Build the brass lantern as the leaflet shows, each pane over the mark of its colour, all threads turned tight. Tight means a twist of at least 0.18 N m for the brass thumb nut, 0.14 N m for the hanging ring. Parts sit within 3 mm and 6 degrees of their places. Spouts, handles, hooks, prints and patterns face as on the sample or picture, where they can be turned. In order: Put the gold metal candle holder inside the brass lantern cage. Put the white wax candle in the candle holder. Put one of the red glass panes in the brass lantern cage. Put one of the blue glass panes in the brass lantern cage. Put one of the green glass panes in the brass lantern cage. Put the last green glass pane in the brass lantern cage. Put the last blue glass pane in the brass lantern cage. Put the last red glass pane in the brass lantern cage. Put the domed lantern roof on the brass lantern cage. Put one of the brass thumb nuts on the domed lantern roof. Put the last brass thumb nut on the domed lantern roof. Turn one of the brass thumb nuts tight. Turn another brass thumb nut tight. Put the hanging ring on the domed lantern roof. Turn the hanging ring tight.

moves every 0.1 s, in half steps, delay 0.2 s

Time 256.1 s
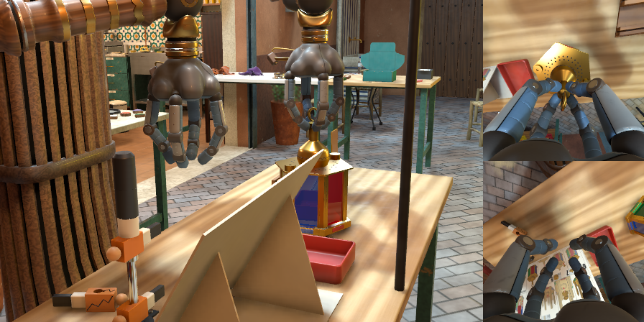C514 R472562495500600500599500484040t500470679i530500679m500530679r470500679e378501451 L539558556500600500506500600018t500519678i519500679m500481678r481499679e541480661

L501496504500594500500e508472491
L501496504500594500500
L499498504500596500500e508470491
L499498504500594500500
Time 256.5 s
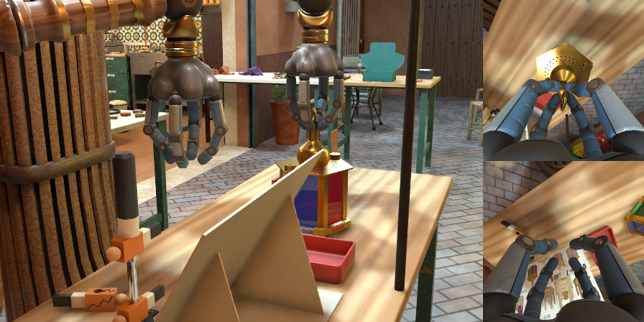C514 R472562495500600500599500484040t500470679i530500679m500530679r470500679e378501451 L539558556500600500564500577018t500519678i519500679m500481678r481499679e542474660

L499498504500592500500
L501500504500592500500e504480491
L502500502500590500500
L500502502500580500500
